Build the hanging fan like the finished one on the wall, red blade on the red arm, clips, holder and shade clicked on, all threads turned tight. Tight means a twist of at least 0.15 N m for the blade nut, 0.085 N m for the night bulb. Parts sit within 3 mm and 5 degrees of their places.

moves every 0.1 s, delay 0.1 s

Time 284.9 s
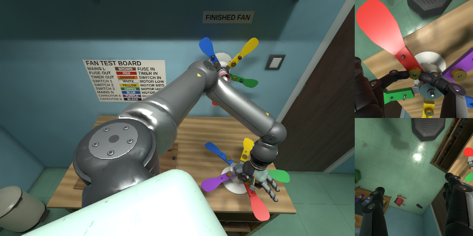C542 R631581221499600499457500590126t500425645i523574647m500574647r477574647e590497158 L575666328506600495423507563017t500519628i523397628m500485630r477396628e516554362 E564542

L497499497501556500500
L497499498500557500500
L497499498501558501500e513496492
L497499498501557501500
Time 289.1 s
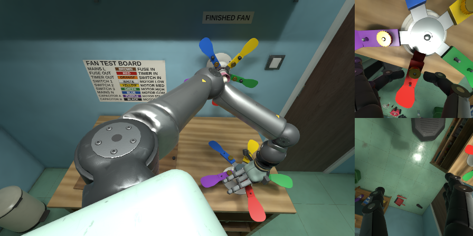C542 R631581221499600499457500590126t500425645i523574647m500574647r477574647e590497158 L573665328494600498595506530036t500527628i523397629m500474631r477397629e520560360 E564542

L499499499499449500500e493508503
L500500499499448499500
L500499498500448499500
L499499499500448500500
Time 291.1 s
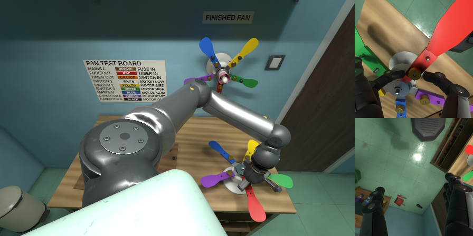C542 R631581221499600499457500590126t500425645i523574647m500574647r477574647e590497158 L574666328506600504416507446035t500527629i523397629m500475631r477397629e512570362 E564542

hold
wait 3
L498499500500501500500t500497500m500504500
Lt500494500m500507500
L498499500500501500500t500490500m500505500
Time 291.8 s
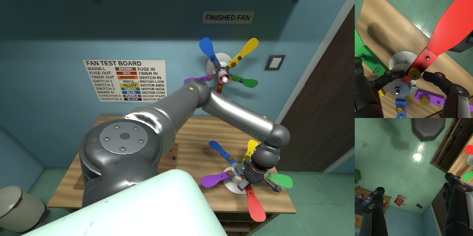C542 R631581221499600499457500590126t500425645i523574647m500574647r477574647e590497158 L574666328506600504415507447033t500526629i523397629m500476631r477397629e512570362 E564542

Lm500505500
Lt500498500m500505500
Lt500503499m500503499
Lt500498496i500504503m500511494r500504504
Lt500491494i500506505m500518489r500506505
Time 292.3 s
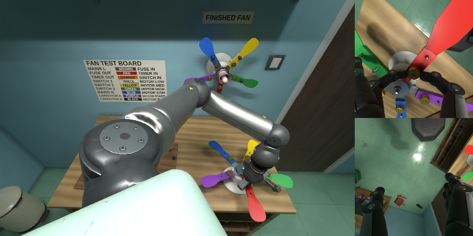C542 R631581221499600499457500590126t500425645i523574647m500574647r477574647e591497158 L574666328506600504415507448022t500521629i523397629m500482631r477397629e512570363 E564542

Lt500487493i500506505m500521487r500506505
Lt500488494i500506505m500518489r500506505
Lt500485493i500506505m500521488r500506505
Li500507505r500507505
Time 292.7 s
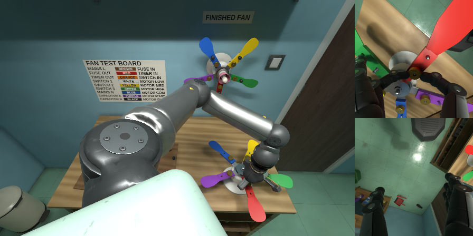C542 R631581221499600499457500590126t500425645i523574647m500574647r477574647e590497158 L574666328506600504415507448019t500520628i523403634m500484629r477403634e512570362 E564542

Li500493494r500494494
Li500490492m500522487r500494495
Li500489491r500490492
Lr500493494
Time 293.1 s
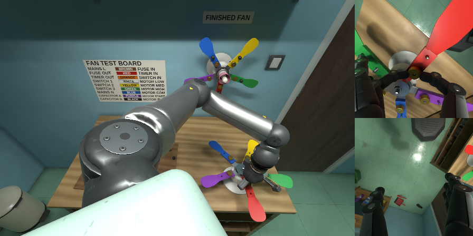C542 R631581221499600499457500590126t500425645i523574647m500574647r477574647e591497158 L574666328506600504415507448018t500520628i523402633m500484630r477403634e512570363 E564542

hold
hold
hold
hold
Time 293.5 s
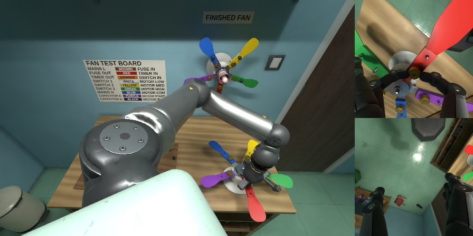C542 R631581221499600499457500590126t500425645i523574647m500574647r477574647e591497158 L574666328506600504415507448018t500520628i523397628m500484630r477396628e512570363 E564542

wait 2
L499500498501524500500
L500500498501547500500
L500500498500556500500e500491502
L499499497500556500500
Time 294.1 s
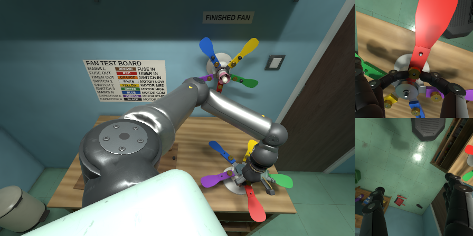C542 R631581221499600499457500590126t500425645i523574647m500574647r477574647e591497158 L574666328507600501401507489018t500520628i523397628m500484630r477396628e511569363 E564542

L499500497501557500500
L498499496501558500500
L497499496501558501500e508490498
L497499497501557501500e510490497
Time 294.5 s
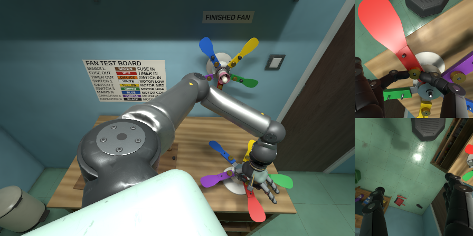C542 R631581221499600499457500590126t500425645i523574647m500574647r477574647e590496158 L574666327506600495427508568017t500519628i523397628m500484630r477396628e510565364 E564542

L497499498501556501500
L497499498501557501500
L497499498501557501500e514488494
L497499499501557500500
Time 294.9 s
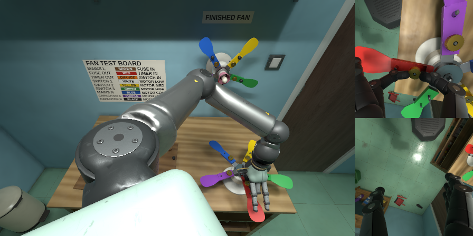C542 R631581221499600499457500590126t500425645i523574647m500574647r477574647e590496158 L574666327500600493501507600017t500519628i523397628m500484630r477396628e514561363 E564542

L496499500501558500500
L496499501501557501500
L497499501502556501500e515487491
L497499502502556500500
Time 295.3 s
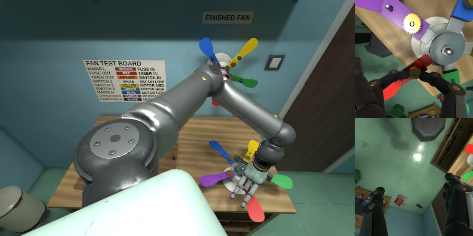C542 R631581221499600499457500590126t500425645i523574647m500574647r477574647e590496158 L573666327494600495577508564017t500519628i523397628m500484630r477396628e520557360 E564542

L498499502501556500500
L498499503501556500500e512486493
L499499503501555500500
L500499503501557500500
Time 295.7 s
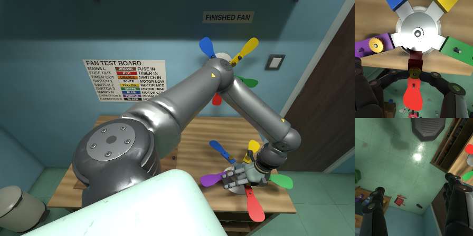C542 R631580221499600499457500590126t500425645i523574647m500574647r477574647e590496158 L573666327493600501599507485017t500519628i523397628m500484630r477396628e525551357 E564542

L500499503501557500500e502500499
L501499503501556500500e497507503
L500499502500555500500e497504502
Re501502503 L501499502500556500500e496501503
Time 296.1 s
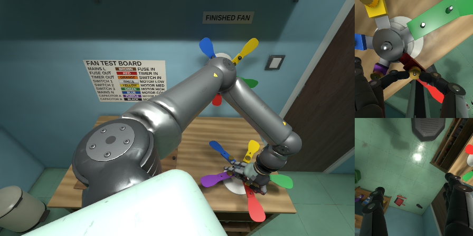C542 R631581221499600499457500590126t500425645i523574647m500574647r477574647e591496159 L573666327496600506554508416017t500519628i523397628m500484630r477396628e527549356 E564542

L501499501501557500500
L501499501501553500500
L498500499500488500500t500491495
Lt500491494m500519488
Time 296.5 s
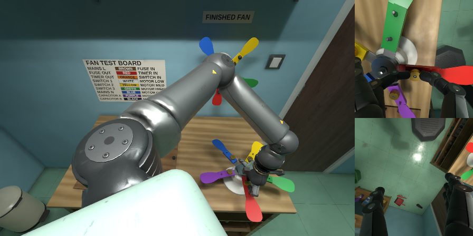C542 R631580221499600499457500590126t500425645i523574647m500574647r477574647e590496158 L574665328501600507487507401017t500520630i523397628m500486629r477396628e525547357 E564542

hold
Lt500490494
hold
Lm500519489
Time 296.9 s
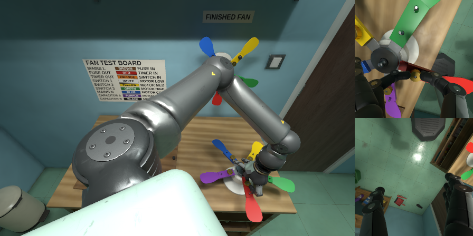C542 R631580221499600499457500590126t500425645i523574647m500574647r477574647e590496158 L574665328499600508516508402017t500521629i523397628m500486629r477396628e525549357 E564542

L498500498
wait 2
Lt500493496m500514493
L498500498499499500500t500498499m500505498
Lt500501500m500500501
L498500498500496500500m500499500
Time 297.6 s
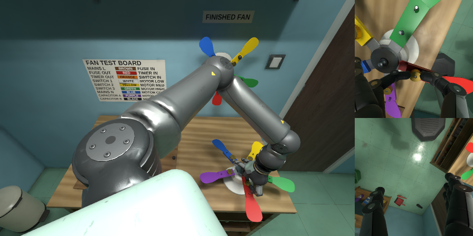C542 R631580221499600499457500590126t500425645i523574647m500574647r477574647e590496158 L574665328499600507516507402018t500521630i523397628m500486629r477396628e525549357 E564542

L498499498500479500500t500501500
L497498498499460500500t500501500m500499500
L497498498499450499500t500504500m500497500e499508501
L498498498500448499500t500506499m500492500
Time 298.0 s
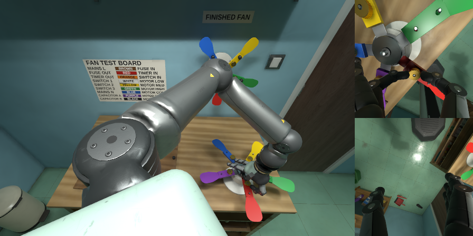C542 R631580221499600499457500590126t500425645i523574647m500574647r477574647e590496158 L573665328496600506554507416021t500522630i523397628m500484629r477396628e525551357 E564542

L498499498500448500500i500500501m500489501r500501501
L498499499499447500500m500491501
L498499499499449500500t500501500m500496501
L499499499500448500500
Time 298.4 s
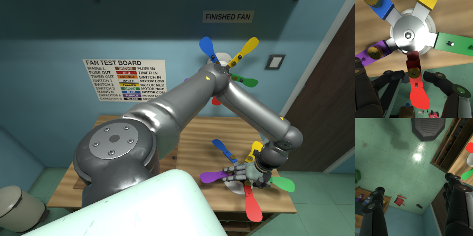C542 R631580221499600499457500590126t500425645i523574647m500574647r477574647e590496158 L573664327493600501597507478036t500527629i523397629m500474630r477397628e523555359 E564542

L499500499500447500500m500501500e495510502
L499500499500448500500m500501500
L498499499500448500500
L498500499500448499500
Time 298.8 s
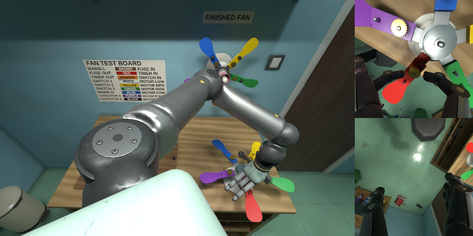C542 R631581221499600499457500590126t500425645i523574647m500574647r477574647e590497158 L573665327493600496584508553036t500527629i523398630m500474630r477397629e519560360 E564542

L499499499500447499500e491509504
L500499499499448500500
L500499499499447500500
L499500499500448500500
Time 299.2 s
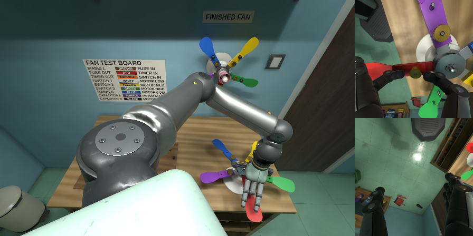C542 R631580221499600499457500590126t500425645i523574647m500574647r477574647e590496158 L573664327498600492521508597035t500527629i523398630m500474630r477397629e515564362 E564542

L499500499500449500500e493506502
L499499500500448500500
L499499500500449499500
L499499500500447499500
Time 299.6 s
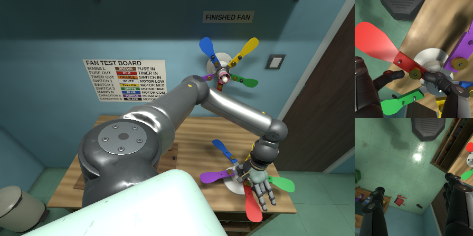C542 R631580221499600499457500590126t500425645i523574647m500574647r477574647e590496158 L573665327503600494447507584035t500527629i523398630m500474630r477397629e511567364 E564542

L499499500500447500500
L499500500499448500500e504497499
L499500500499449500500
L499498500500449500500e505496499
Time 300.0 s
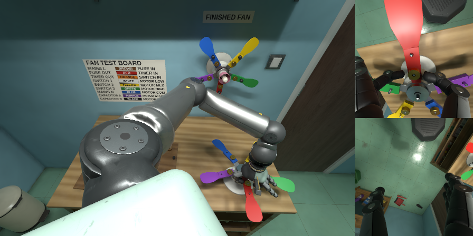C542 R631580221499600499457500590126t500425645i523574647m500574647r477574647e591496158 L573665327507600498403507521035t500527629i523398630m500474630r477397629e509569364 E564542

L498500500500448500500e507496498
L499501500500451500500
L499502500500469500500
L499501500500489500500
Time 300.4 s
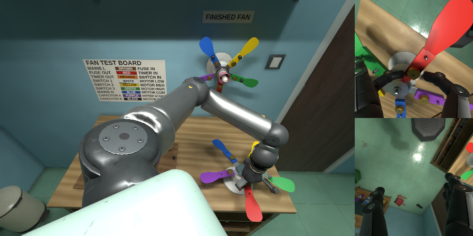C542 R631580221499600499457500590126t500425645i523574647m500574647r477574647e590496158 L573665327506600503413506452035t500527629i523398630m500474630r477397629e511569363 E564542

L499500500
hold
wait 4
L499500500t500497500i500499499m500503500
L500500501500501500500t500493500m500507500
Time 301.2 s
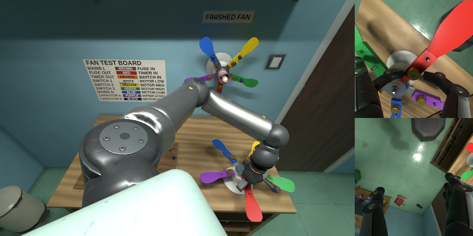C542 R631580221499600499457500590126t500425645i523574647m500574647r477574647e590496158 L573665327506600503414506449035t500527629i523398630m500474630r477397629e511570363 E564542

Lt500490500m500510500
Lt500499499i500499499m500503499r500501501
Lt500495497i500501501m500509495r500504504
Lt500491494i500504503m500515490r500506505
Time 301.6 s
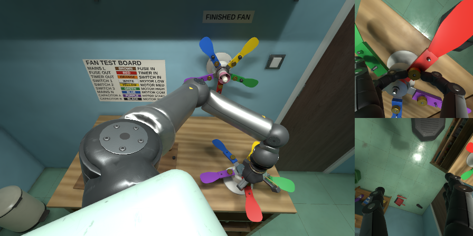C542 R631580221499600499457500590126t500425645i523574647m500574647r477574647e590496158 L573666328506600503414506449022t500521629i523399631m500482630r477397629e511570363 E564542

Lt500486493i500507505m500521488r500506505
Li500507506m500518490r500506505
Lt500486493i500506505m500519490r500506505
Li500507504m500520490r500507505
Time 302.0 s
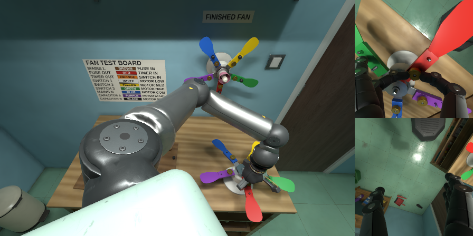C542 R631580221499600499457500590126t500425645i523574647m500574647r477574647e590496158 L573666328506600503414506449017t500519628i523405635m500484628r477403634e511570363 E564542

Lt500486493i500507504r500507505
Li500504503m500521489
Li500492494r500493495
Li500487491r500492494
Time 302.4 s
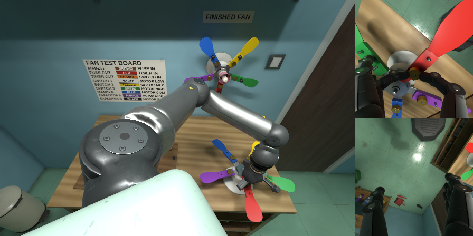C542 R631580221499600499457500590126t500425645i523574647m500574647r477574647e590496158 L573665328506600503414507449017t500519628i523412640m500484629r477410640e511570363 E564542

L499499500500500500500i500494495
Li500495496r500495496
Li500495496r500495496
Li500495496
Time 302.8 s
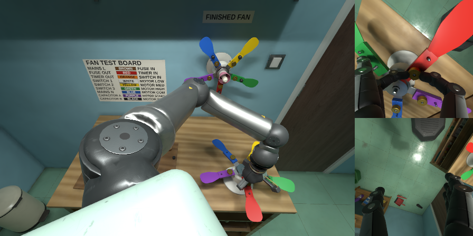C542 R631580221499600499457500590126t500425645i523574647m500574647r477574647e590496158 L573665328506600503414507449017t500519628i523405636m500484629r477404635e511569363 E564542

Li500495496r500495496
hold
hold
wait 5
L499500500500523500500
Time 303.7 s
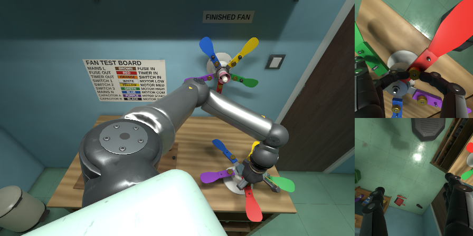C542 R631580221499600499457500590126t500425645i523574647m500574647r477574647e590496158 L573665328506600503414507449017t500519628i523400632m500484629r477399631e511569363 E564542

L499500499500547500500e499492502
L499500499500556500500
L499500498500556501500
L499500498501556501500
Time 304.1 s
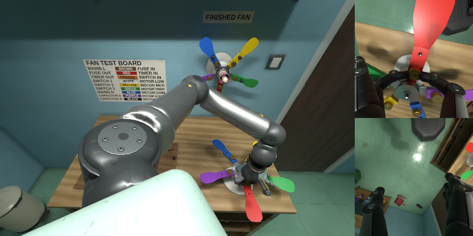C542 R631580221499600499457500590126t500425645i523574647m500574647r477574647e591497158 L573666328507600499400507502017t500518628i523400632m500484629r477399631e510567364 E564542

L498500498501557500500e507489499
L498499498500556500500
L498499498500556501500
L497500498501557501500
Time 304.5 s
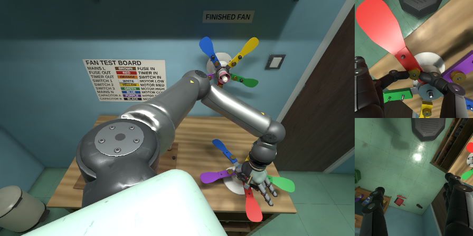C542 R631580221499600499457500590126t500425645i523574647m500574647r477574647e590496158 L573665327505600495435507576017t500518628i523400632m500484629r477399631e511563364 E564542

L497499498501556500500
L496499498501556500500e515488494
L496499498501556501500
L496499499501557501500
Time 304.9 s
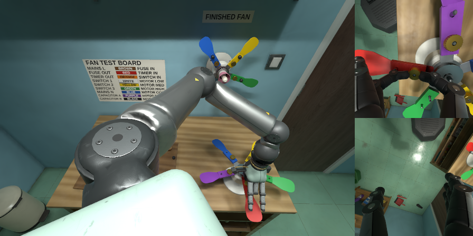C542 R631580221499600499457500590126t500425645i523574647m500574647r477574647e590496158 L573665327499600493513507599017t500518628i523400632m500484629r477399631e515559362 E564542

L497499499501557500500
L497499500501556500500
L497499500501556500500e515486491
L497499501501556500500
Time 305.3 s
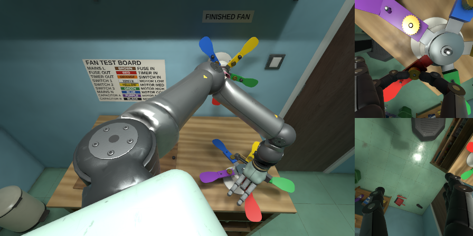C542 R631580221499600499457500590126t500425645i523574647m500574647r477574647e590496158 L572665327494600496584507555017t500519628i523400632m500484629r477399631e521554360 E564542

L497499501501557500500
L498499502501556500500
L498499502501555500500e504497498
L499499502501556500500e500504501
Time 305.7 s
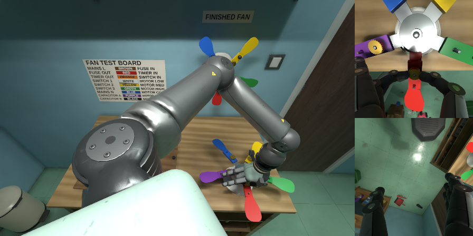C542 R631580221499600499457500590126t500425645i523574647m500574647r477574647e590496158 L572666327493600502596507474017t500519628i523400632m500484629r477399631e525549357 E564542

L499499502501557500500
L500499501500557500500e497503503
L500500501500557500500
L500499501500556499500
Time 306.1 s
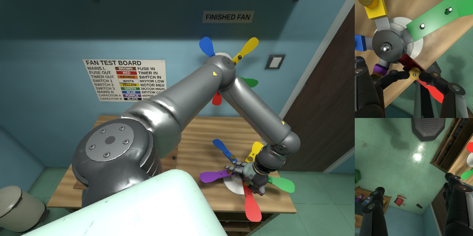C542 R631580221499600499457500590126t500425645i523574647m500574647r477574647e590496158 L572666327497600506544507411017t500518628i523400632m500484630r477399631e525549357 E564542

L501499501500552500500
L499500501501533500500i500495496r500495496
L498500500500486499500t500491494
L498499500500475499500m500516490r500497497
